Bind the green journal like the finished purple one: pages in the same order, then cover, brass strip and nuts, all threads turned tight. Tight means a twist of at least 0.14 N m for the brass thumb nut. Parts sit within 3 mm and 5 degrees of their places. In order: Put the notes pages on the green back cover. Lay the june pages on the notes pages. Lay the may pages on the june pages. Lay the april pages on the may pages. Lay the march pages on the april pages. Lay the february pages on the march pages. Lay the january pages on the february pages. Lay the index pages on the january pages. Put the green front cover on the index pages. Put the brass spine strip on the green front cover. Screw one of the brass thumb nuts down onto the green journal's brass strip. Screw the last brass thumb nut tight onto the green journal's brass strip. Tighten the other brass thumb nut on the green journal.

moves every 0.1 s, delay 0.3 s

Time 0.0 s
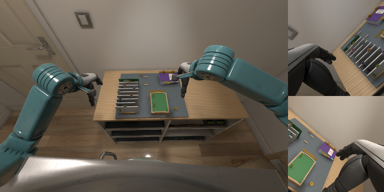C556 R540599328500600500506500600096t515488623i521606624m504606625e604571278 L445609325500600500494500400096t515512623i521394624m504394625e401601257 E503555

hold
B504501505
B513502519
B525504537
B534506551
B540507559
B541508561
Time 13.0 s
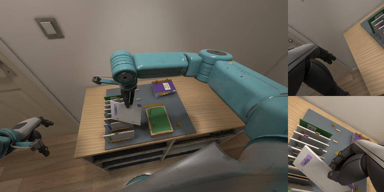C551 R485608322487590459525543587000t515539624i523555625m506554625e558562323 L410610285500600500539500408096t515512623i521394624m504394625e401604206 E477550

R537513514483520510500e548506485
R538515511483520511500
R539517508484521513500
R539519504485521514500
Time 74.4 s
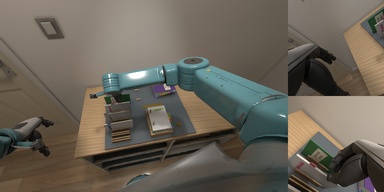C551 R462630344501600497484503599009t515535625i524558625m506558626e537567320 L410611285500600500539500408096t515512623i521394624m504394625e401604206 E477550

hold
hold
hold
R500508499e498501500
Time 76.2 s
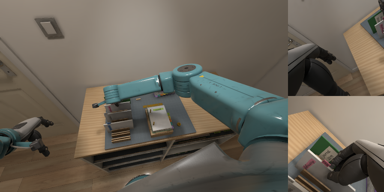C551 R460639344500600499482501598002t515538625i524555626m506555626e536571318 L410611285500600500539500408096t515512623i521394624m504394625e401604206 E477550

Rt502517494i498493497
R500498499m499492496
R500495499
R500485500t501515494
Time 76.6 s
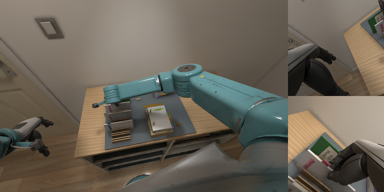C551 R461639344500600499482501598001t515539624i524555625m506554625e536571318 L410611285500600500539500408096t515512623i521394624m504394625e401604206 E477550

R500472501
R500458501e504478509
R499447500e504472510
R502445502497504500500e503472508
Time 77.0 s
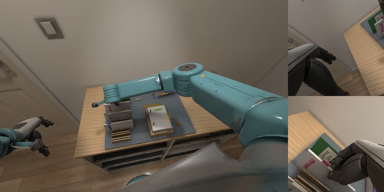C551 R461637344500600499482501598000t515539624i524555625m506554625e537570319 L410611285500600500539500408096t515512623i521394624m504394625e401604206 E477550

R509453506492509499500e503476506
R516469509486514499500e504485504
R521486510482518499500e506493503
R526498511480520500500
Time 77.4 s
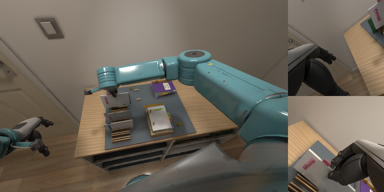C551 R461614345500600497486503599000t515540624i524555625m506554625e539557323 L410611285500600500539500408096t515512623i521394624m504394625e401604206 E477550

R529502511480521502500
R532505509480521504500
R535507507481520505500
R538508505481520506500
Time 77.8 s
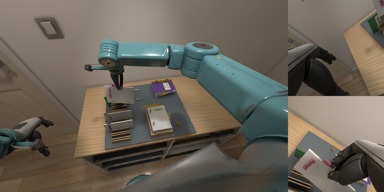C551 R469608347497597474508526596000t515540624i524555625m506554625e542555324 L410611285500600500539500408096t515512623i521394624m504394625e401604206 E477550

R540510503481521507500
R541512500482521509500e544512494
R542514496483520511500e549512490
R543515493484520512500
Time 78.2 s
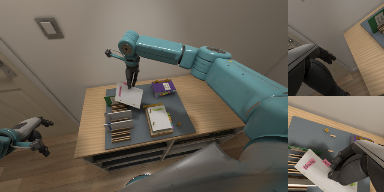C551 R483610349478584451533554578000t515540624i524555625m506554625e553559324 L410611285500600500539500408096t515512623i521394624m504394625e401604206 E477550

R543517490485521513500
R542519487486521514500
R541521484487520515500
R540522481489520516500
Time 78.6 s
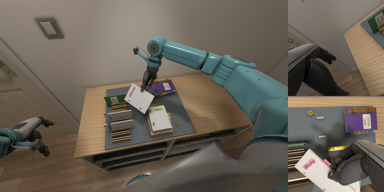C551 R502616347446562443542579545000t515540624i524555625m506554625e580567317 L410611285500600500539500408096t515512623i521394624m504394625e401604206 E477550

R539523478490520517500
R536523476491520518500
R533522476493519518500
R527520478495517516500
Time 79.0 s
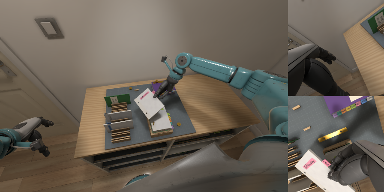C551 R517623341421540453534592521000t515540624i524555625m506554625e597569306 L410611285500600500539500408096t515512623i521394624m504394625e401604206 E477550

R520516482496514512500
R512512488497509508500
R505508495
R501505499
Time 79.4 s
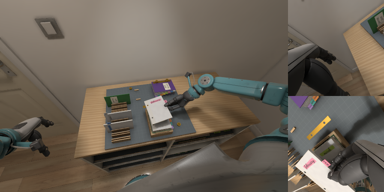C551 R530631332404513475512599504000t515539624i524555625m506554625e613566291 L410611285500600500539500408096t515512623i521394624m504394625e401604206 E477550

hold
hold
hold
R499502499502499497500
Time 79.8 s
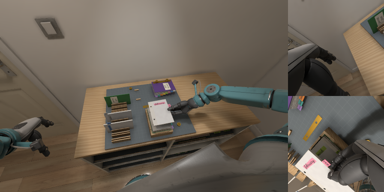C551 R533635329402505482505600501000t515539624i524555625m506554625e615566288 L410611285500600500539500408096t515512623i521394624m504394625e401604206 E477550

R498505499504499494500t500514495i498492497
R499506500
R500506500501500498500
R500507500
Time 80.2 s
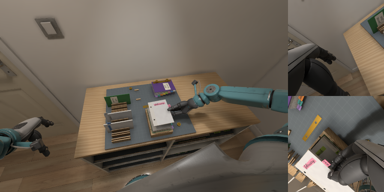C551 R533636329402509482509600503000t515539624i524555625m506554625e615566288 L410611285500600500539500408096t515512623i521394624m504394625e401604206 E477550

R500507499
R500508499501500497500
R499508500501500494500
R499505500501500495500
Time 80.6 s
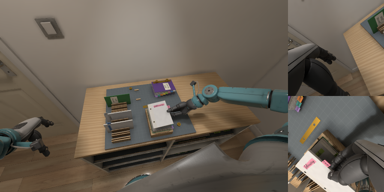C551 R533638329402512482512599505000t514539624i523554625m506554625e614567288 L410611285500600500539500408096t515512623i521394624m504394625e401604206 E477550

hold
hold
Rt501511496i499494498m500494497
Rt500504499i500498499m500498499
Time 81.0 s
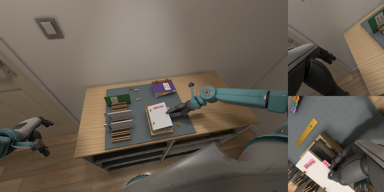C551 R533641329403518482517598506000t514539624i523554625m506554625e614568289 L410611285500600500539500408096t515512623i521394624m504394625e401604206 E477550

Rt500499500i500501500m500501500
Rt500499500
Rt500498500i500502500m500502500
Rt500498500i500502500m500502500
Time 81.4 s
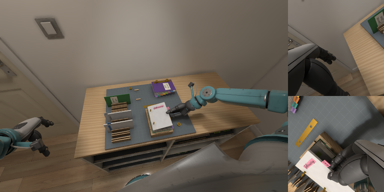C551 R533641329403518482518598506001t514538624i524554625m506554625e614567289 L410611285500600500539500408096t515512623i521394624m504394625e401604206 E477550

Ri500502500m500502500
Rm500502500
Rm500502500
R500500500m500503500
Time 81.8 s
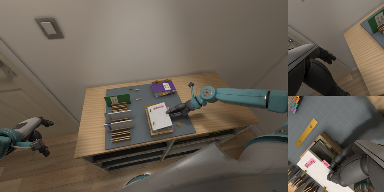C551 R533641329403518482518598506006t514536625i524557625m506556625e614567289 L410611285500600500539500408096t515512623i521394624m504394625e401604206 E477550

hold
R501500500
Rm499503501
R503502501
R505503501
R507504501
R509505501
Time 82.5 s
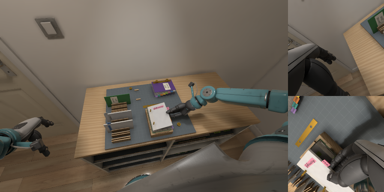C551 R533641329403518482518598506008t514535625i524558625m506558625e614567289 L410611285500600500539500408096t515512623i521394624m504394625e401604206 E477550

R512503502m501504502
R513498503
R509486502499500500500m501500500
R501475501498499499500m500498499
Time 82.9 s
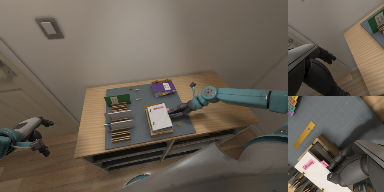C551 R536643330403519482518598506008t514535625i524558625m505559625e614567288 L410611285500600500539500408096t515512623i521394624m504394625e401604206 E477550

R488466499500494494500t501500500m500498499
R476463497502487488500
R467469495504481484500
R462478495506478482500e475514527
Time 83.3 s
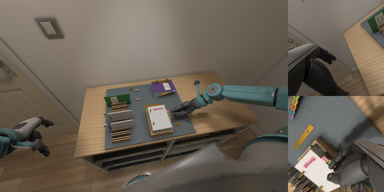C551 R539636330404520480519598505008t514535625i524558625m506559625e616561289 L410611285500600500539500408096t515512623i521394624m504394625e401604206 E477550

R459484495509477482500
R459486495511477483500
R459489494513477483500
R459491493514476484500
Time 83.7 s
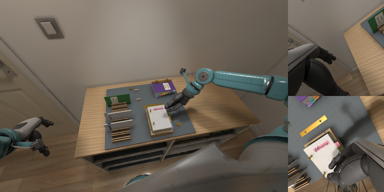C551 R527625327418540460537592517008t515535625i524558625m506559625e611563296 L410611285500600500539500408096t515512623i521394624m504394625e401604206 E477550

R458493492515476486500
R458495491516477488500
R459498490517477489500
R460501490518477490500
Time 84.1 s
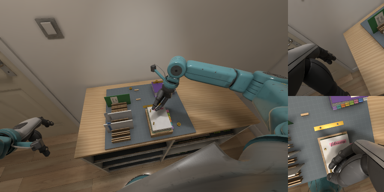C551 R511621325448567447547575548008t515535625i524558625m506559625e591571310 L410611285500600500539500408096t515512623i521394624m504394625e401604206 E477550

R460503490519477492500e449498511
R460505489519476494500e452497507
R461508489520476496500e456499502
R462511488520477497500e459501499
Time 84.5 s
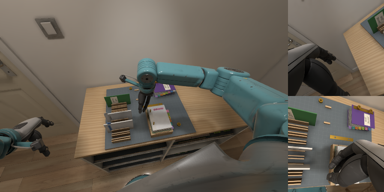C551 R494621321479586454535551579008t515535625i524558625m506559625e568573318 L410611285500600500539500408096t515512623i521394624m504394625e401604206 E477550

R464513489519478499500
R467514490518480501500
R475515492514485502500
R484515494509490502500
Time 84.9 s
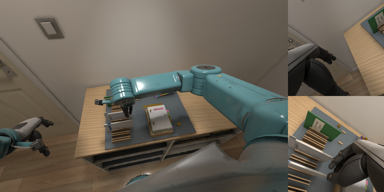C551 R476625317500598481503519598008t515535625i524558625m506559625e545572319 L410611285500600500539500408096t515512623i521394624m504394625e401604206 E477550

R492512497504495501500
R497508500
hold
R501501500
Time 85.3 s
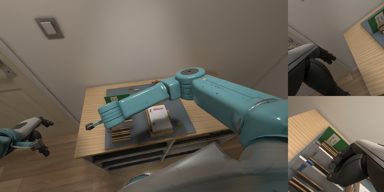C551 R466631315500600499482501598008t515535625i524558625m506559625e538575317 L410611285500600500539500408096t515512623i521394624m504394625e401604206 E477550

hold
hold
R500508499501500501500
R499516498
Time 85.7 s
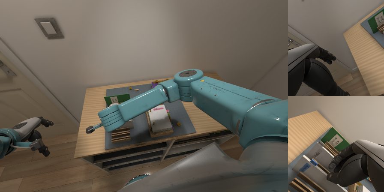C551 R466633315500600499482501598008t515535625i524558625m506559625e538575317 L410611285500600500539500408096t515512623i521394624m504394625e401604206 E477550

R499516498
R500512500e499502498
hold
hold
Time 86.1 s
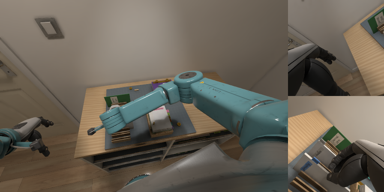C551 R466637314500600500482500598008t515535625i524558625m506559625e538578315 L410611285500600500539500408096t515512623i521394624m504394625e401604206 E477550

hold
R500500500t500505500i500495500m500495500
hold
Rt500505500i500494500m500495500
Rt500502499i500498499m500499499
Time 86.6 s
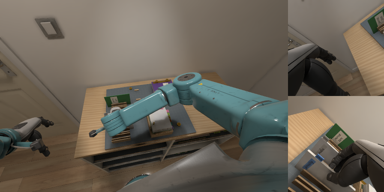C551 R466639314499600500482500598008t515535625i524558625m506559625e538578315 L410611285500600500539500408096t515512623i521394624m504394625e401604206 E477550

Rt501508497i499497498m500497498
Rt501514495i498494497m500495497
Rt502517494i498492497m500493497
hold
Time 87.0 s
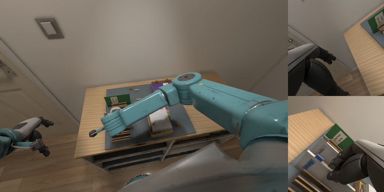C551 R466639314499600500482500598002t515537625i524554626m506555625e538578315 L410611285500600500539500408096t515512623i521394624m504394625e401604206 E477550

R500498500
R500495500
R500486500
R500473500
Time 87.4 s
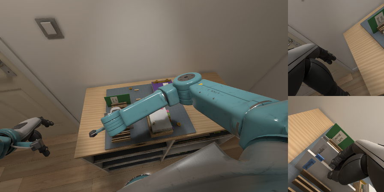C551 R466640314500600500482500598000t515539624i524554625m507555625e538578315 L410611285500600500539500408096t515512623i521394624m504394625e401604206 E477550

R500458500
R500446500e497474511
R502445504497503499500e498472512
R507453511492508499500e503470512
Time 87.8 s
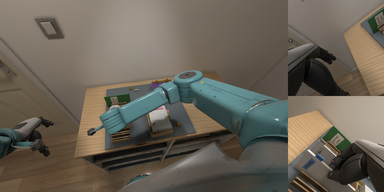C551 R466631314499600500482499598000t515539624i524554625m507555625e538574317 L410611285500600500539500408096t515512623i521394624m504394625e401604206 E477550

R513469518486514499500e511468512
R519485523483518499500e519474510
R523497524481520500500e525491506
R527503523480521502500e530503503
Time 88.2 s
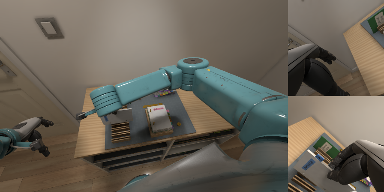C551 R468610317500600493490507599000t515539624i524554625m507555625e540560323 L410611285500600500539500408096t515512623i521394624m504394625e401604206 E477550

R530505522480521503500
R532506521481520505500
R534508518482520507500
R537510516482521508500
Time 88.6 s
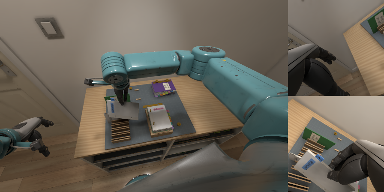C551 R477608325494595469515532594000t515539624i524554625m507555625e549558324 L410611285500600500539500408096t515512623i521394624m504394625e401604206 E477550

R539512514482521509500
R539513511483520510500
R540515507485520512500
R540517504486520513500
